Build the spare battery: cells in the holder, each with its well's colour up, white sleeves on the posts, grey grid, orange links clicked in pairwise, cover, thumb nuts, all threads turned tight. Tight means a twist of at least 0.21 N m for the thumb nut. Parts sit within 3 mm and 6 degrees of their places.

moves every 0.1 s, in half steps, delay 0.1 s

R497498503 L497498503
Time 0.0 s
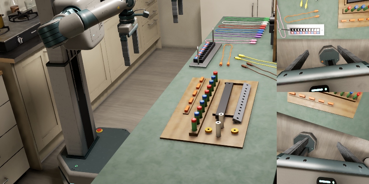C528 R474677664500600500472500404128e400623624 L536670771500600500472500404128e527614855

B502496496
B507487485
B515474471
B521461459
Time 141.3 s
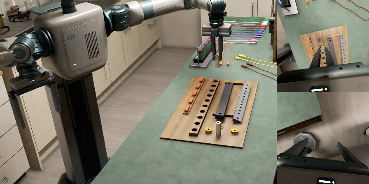C528 R393677550500600500421500438128e309622559 L574701692500600499591500458018e552645774

L519480654
L518478655
L516478654e420488592
L516478654
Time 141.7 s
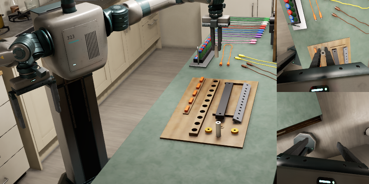C528 R393677550500600500421500438128e310622559 L578698719500600499591500458018e540642792

L519480654
L519480654
L519480654
L518478655e429498554
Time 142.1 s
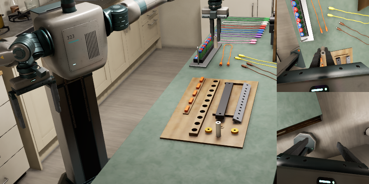C528 R393677550500600500421500438128e310622559 L581695743500600499591500458018e527640805

L516478654
L516478654
L516480654e447480532
L518480655e452468527
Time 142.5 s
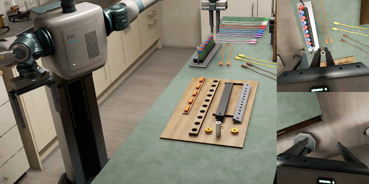C528 R393677550500600500421500438128e310622559 L584692767500600499591500458018e516639813

L518478655e457468522
L518478655e468478516
L519478654e479486510
L519478654e486492506
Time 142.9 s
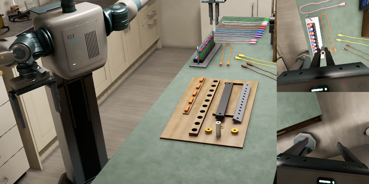C528 R393677550500600500421500438128e310622559 L588689792499600499591500458018e508635817

L519480654e500492500
L517484652e507492496
L516496648e514494491
L514510638e522500488
